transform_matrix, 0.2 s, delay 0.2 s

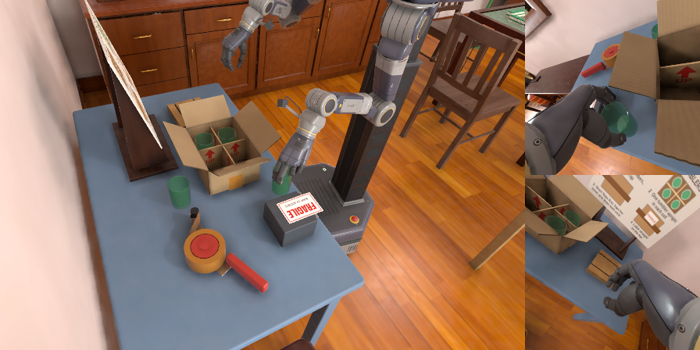R 460 -166 193, 0 0 -100, 97 26 0, 18, tips 15 31 124, 24 64 126, 6 63 125, -10 40 66, -21 39 60. L 429 326 99, 8 -9 -99, -71 -70 0, 57, tips 15 -9 125, 24 -80 125, 6 -80 125, -10 -40 59, -21 -41 53. Base. Camera 746 976 825, -25 -65 -72, -95 29 7
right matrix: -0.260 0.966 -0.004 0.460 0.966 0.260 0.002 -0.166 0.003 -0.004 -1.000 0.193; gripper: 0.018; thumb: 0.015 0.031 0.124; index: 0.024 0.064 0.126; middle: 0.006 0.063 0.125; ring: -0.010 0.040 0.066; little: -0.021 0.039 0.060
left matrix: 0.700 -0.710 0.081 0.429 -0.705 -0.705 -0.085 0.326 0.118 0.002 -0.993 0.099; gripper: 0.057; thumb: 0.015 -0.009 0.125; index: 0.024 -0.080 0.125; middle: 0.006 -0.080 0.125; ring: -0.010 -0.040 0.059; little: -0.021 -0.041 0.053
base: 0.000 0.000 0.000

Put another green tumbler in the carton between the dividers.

right matrix: -0.260 0.966 -0.004 0.460 0.966 0.260 0.001 -0.166 0.002 -0.003 -1.000 0.193
left matrix: 0.658 -0.749 0.077 0.423 -0.744 -0.662 -0.089 0.344 0.117 0.001 -0.993 0.187; gripper: 0.042; thumb: 0.016 -0.023 0.124; index: 0.023 -0.072 0.125; middle: 0.006 -0.073 0.123; ring: -0.010 -0.041 0.057; little: -0.021 -0.042 0.051
